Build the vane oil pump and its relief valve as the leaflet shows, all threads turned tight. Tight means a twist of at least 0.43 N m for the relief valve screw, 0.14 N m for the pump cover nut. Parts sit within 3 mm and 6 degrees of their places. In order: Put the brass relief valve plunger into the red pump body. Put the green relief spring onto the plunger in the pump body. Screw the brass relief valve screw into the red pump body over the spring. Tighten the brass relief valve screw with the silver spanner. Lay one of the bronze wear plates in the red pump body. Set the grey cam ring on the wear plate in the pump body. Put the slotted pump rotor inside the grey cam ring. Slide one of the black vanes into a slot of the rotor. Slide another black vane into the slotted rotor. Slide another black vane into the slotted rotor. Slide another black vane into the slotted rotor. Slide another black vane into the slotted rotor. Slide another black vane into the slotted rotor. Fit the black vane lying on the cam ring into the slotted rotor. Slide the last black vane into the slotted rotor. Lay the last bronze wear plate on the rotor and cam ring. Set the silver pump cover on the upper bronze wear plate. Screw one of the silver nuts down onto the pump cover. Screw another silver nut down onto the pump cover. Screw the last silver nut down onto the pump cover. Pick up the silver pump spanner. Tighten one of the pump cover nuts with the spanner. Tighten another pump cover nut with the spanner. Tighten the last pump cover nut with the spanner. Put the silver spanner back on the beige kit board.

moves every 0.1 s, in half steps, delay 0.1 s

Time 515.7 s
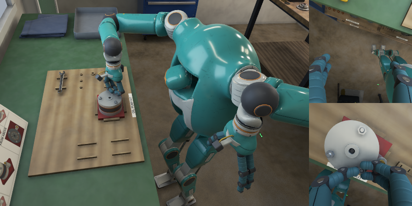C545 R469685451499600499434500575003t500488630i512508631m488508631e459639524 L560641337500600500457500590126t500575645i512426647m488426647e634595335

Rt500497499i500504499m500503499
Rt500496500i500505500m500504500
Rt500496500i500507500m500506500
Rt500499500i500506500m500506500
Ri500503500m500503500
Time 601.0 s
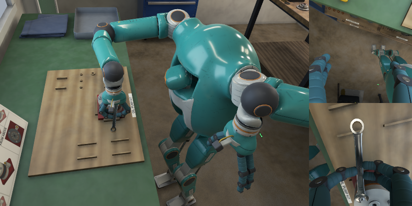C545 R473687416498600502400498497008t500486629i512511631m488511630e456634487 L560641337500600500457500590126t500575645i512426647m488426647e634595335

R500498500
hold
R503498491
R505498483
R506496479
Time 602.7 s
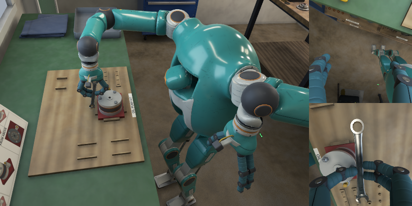C545 R444676440498600501400498490008t500486629i512511631m488511630e455626514 L560641337500600500457500590126t500575645i512426647m488426647e634595335

R420516577500494500500
R420526575e512498547
R420532575502496502500
R422534575500494502500
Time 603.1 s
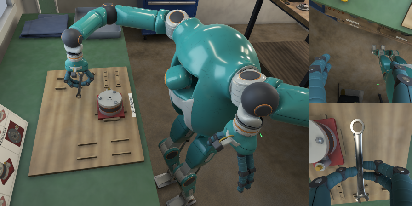C545 R427680456498600501401498487008t500486629i512511631m488511630e458626524 L560641337500600500457500590126t500575645i512426647m488426647e634595335

R422538575
R420538575500496502500
R423538572500494502500
R428540567
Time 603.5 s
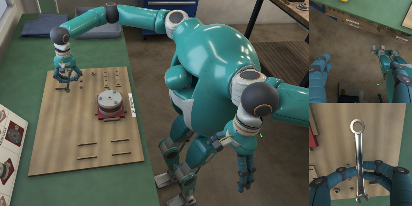C545 R410688473497600502401498484008t500486629i512511631m488511630e459629529 L560641337500600500457500590126t500575645i512426647m488426647e634595335

R435544560500496500500
R458548538
R481548518
R495532505i500492495m500492495
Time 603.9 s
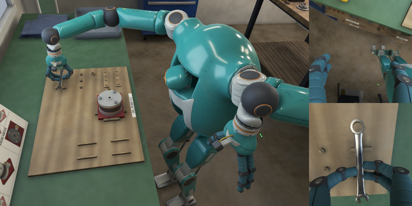C545 R398698483498600501402498481008t500486629i512511631m488511630e459634527 L560641337500600500457500590126t500575645i512426647m488426647e634595335

R498512500500500502500
hold
hold
R502502500
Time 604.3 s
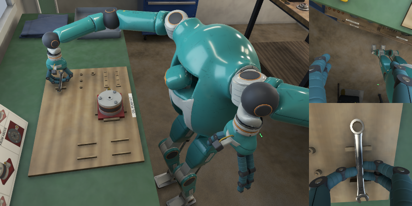C545 R398701484497600501402497481008t500486629i512511630m488511630e459635527 L560641337500600500457500590126t500575645i512426647m488426647e634595335

R502504500
R502506500498500498500
R502506500
R500504500
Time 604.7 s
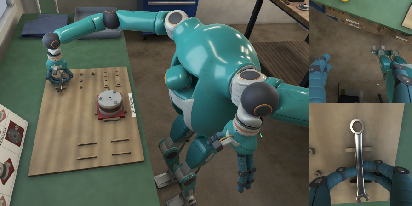C545 R398702484498600501402498481008t500486629i512511630m488511630e459636527 L560641337500600500457500590126t500575645i512426647m488426647e634595335

hold
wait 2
Rt500505497i500496498m500496498
Rt500500501i500499500m500499500
Rt500498500i500501500m500501500
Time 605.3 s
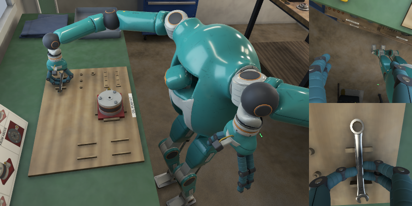C545 R398703484498600500402498481008t500486629i512511630m488511630e459636527 L560641337500600500457500590126t500575645i512426647m488426647e634595335

Rt500497500i500503500m500503500
Rt500497499i500504500m500504500
Rt500495500i500507500m500506500
Rt500497500i500505500
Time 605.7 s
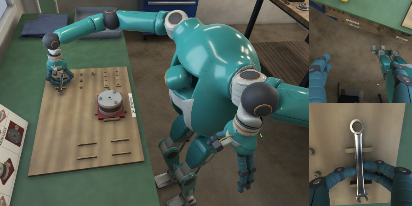C545 R398702484498600500402498481015t500482629i512514631m488515630e459636527 L560641337500600500457500590126t500575645i512426647m488426647e634595335

hold
hold
hold
R500492500e498490500
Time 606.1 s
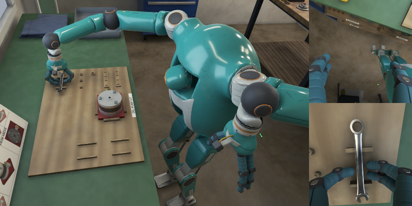C545 R398702484498600500402498481022t500480630i512519631m488519631e459636527 L560641337500600500457500590126t500575645i512426647m488426647e634595335

R500478500e498482502
R500468498
R500466500
R500472502
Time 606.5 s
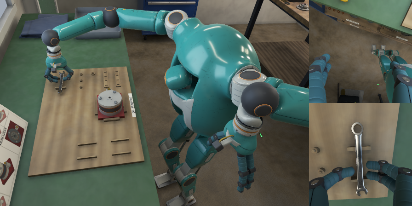C545 R398697483498600500402498481022t500480630i512519631m488519631e459632527 L560641337500600500457500590126t500575645i512426647m488426647e634595335

hold
hold
hold
R500468500t500493500i500508500m500508500
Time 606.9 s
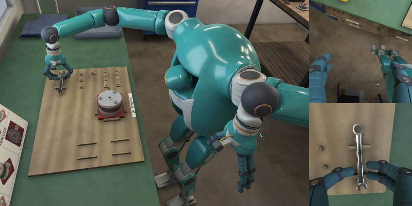C545 R398695484498600500402498481022t500480630i512519631m488519631e459631527 L560641337500600500457500590126t500575645i512426647m488426647e634595335

R502434500t500486503i500516504m500516504
R508418499t500483509i500523515m500523515
R518422497t500482514
R528422495i500511509
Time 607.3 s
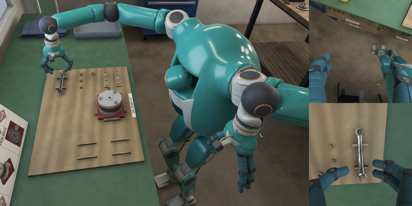C545 R400680483498600500402498481060t500463638i512540643m488540643e460625529 L560641337500600500457500590126t500575645i512426647m488426647e634595335

R533424494
R537424493
R540422495e509460515
R539422493
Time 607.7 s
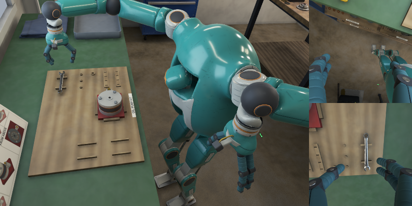C545 R408663482497600500402497481069t500456644i512543645m488543646e461617533 L560641337500600500457500590126t500575645i512426647m488426647e634595335

R535430494
R522456496
R508486499
hold
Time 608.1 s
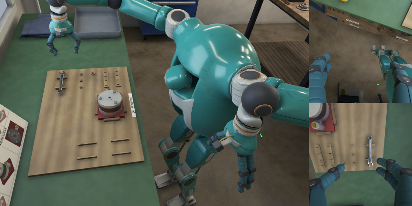C545 R413653481498600500402498481069t500456644i512543645m488543646e462613534 L560641337500600500457500590126t500575645i512426647m488426647e634595335

hold
hold
hold
hold
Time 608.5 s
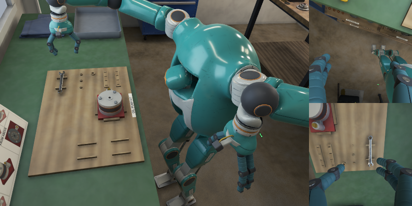C545 R413653481498600500402498481069t500456644i512543645m488543646e462613534 L560641337500600500457500590126t500575645i512426647m488426647e634595335

hold
hold
hold
hold
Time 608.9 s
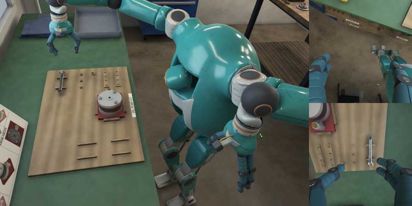C545 R413653481498600500402498481069t500456644i512543645m488543646e462613534 L560641337500600500457500590126t500575645i512426647m488426647e634595335

done
